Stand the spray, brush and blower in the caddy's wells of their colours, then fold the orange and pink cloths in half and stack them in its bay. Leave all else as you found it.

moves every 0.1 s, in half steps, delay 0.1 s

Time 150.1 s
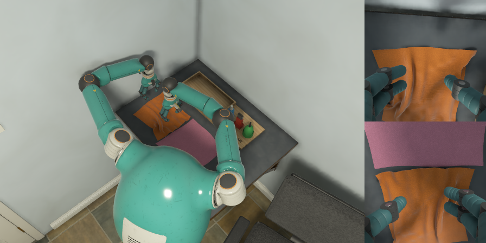C555 R485856509500600499423499436052t500465645i512534646m488534647e543798462 L458855544500600500577500564052t500535646i512466647m488466647e398784501

R499546494 L494548497498500502500
R499558496 L498558498
R500560498498500502500 L500562500
R500558500 L500558500500502502500
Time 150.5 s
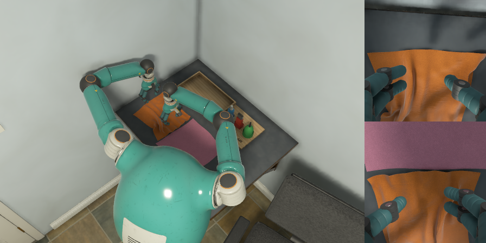C555 R485864508500600500423500436052t500465645i512534646m488534647e543803461 L457864544499600499577501564052t500535646i512466647m488466647e398787502

R500550500 L498550500
R500540500 L500540500
R500530500 L500530500
R498522500 L500520500
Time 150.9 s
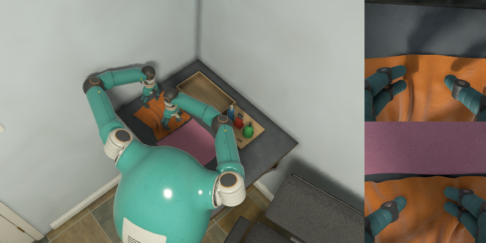C555 R485875508499600499423499436052t500465645i512534646m488534647e542809460 L457875544498600499577502563052t500535646i512466647m488466647e400792503

R500516500 L500516500
hold
hold
R500504502t500505500i500495500m500495500 Lt500495500i500505500m500505500
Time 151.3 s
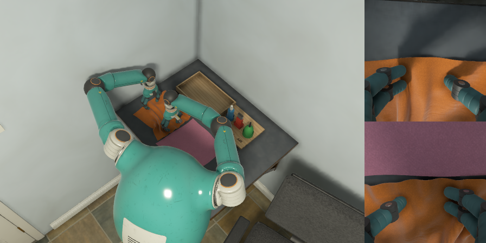C555 R484878508499600499424499436052t500465645i512534646m488534647e541810460 L457877544499600499577502564052t500535646i512466647m488466647e401793504

R498504502 L498502502
Lt500495500m500505500
Rt500505500i500495500m500495500 Lt500495500i500505500m500506500
Rm500495500 Lt500494500i500505500m500506500
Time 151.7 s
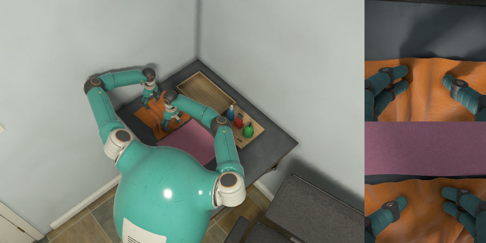C555 R484878508499600499424499435048t500467645i512530646m488532647e541810460 L457877544499600499577502563046t500532646i512469647m488470647e401793504

Rt500505500i500495500m500495500 Li500505500m500506500
Rt500505500i500495500m500495500 Lt500494500i500505500m500506500
R500504500t500505500m500495500 Lt500494500i500505500m500506500
Rt500506500i500495500m500495500 Lt500494500i500505500m500506500
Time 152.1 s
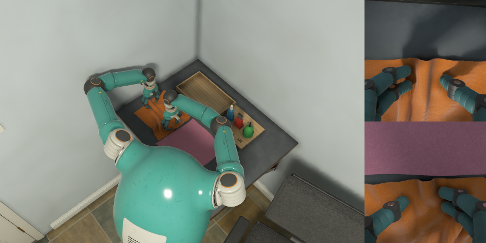C555 R484878508499600499424499436043t500468646i512526646m488530647e541810460 L457877544499600499577502563037t500529646i512473647m488475647e401793504

Ri500495500m500494500 Lt500493500i500505500m500506500
Rt500506499i500495500 Lt500493499i500505500m500506499
Rt500507499i500495500m500494499 Lt500493499i500505500m500507499
Ri500495500m500494499 Lt500493499i500506500m500506499
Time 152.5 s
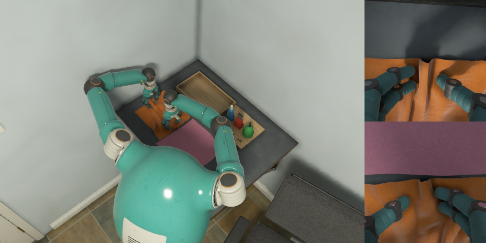C555 R484878508499600500424499436036t500470646i512520646m488526647e541810460 L457877544499600499577501563027t500524646i512479647m488481647e401793504

Rt500506500i500495500m500494500 Lt500494500i500506500m500505500
Ri500495500m500495500 Lt500494500i500506500m500505500
Rt500506500i500494500m500495500 Lt500495500i500506500m500505500
Rt500506500m500495500 Lt500494500i500502500m500506500
